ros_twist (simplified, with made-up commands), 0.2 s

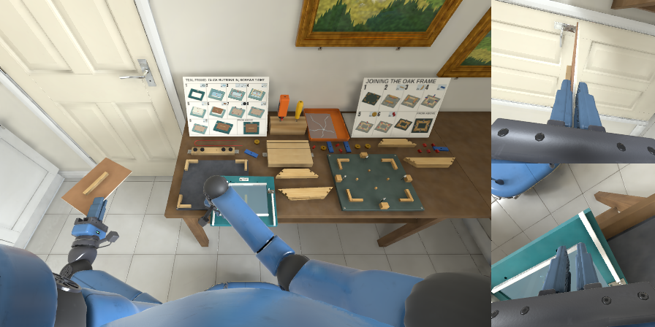R 420 93 65, 4 2 -100, 34 94 3, 14. L 414 502 179, 100 9 -1, -1 -1 -100, 10. Base. Head 0 55. Camera 103 0 856, 57 0 -82, 0 -100 0

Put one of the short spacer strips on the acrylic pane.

right_twist: {linear: {x: -0.008, y: 0.108, z: 0.016}, angular: {x: 0.00, y: -0.04, z: 1.15}}
right_gripper: {position: 0.014}
left_twist: {linear: {x: 0.000, y: 0.000, z: 0.000}, angular: {x: 0.00, y: 0.00, z: 0.00}}
left_gripper: {position: 0.000}
cmd_vel: {linear: {x: 0.000, y: 0.000}, angular: {z: 0.00}}
head: {pan: 0.00, tilt: 0.00}
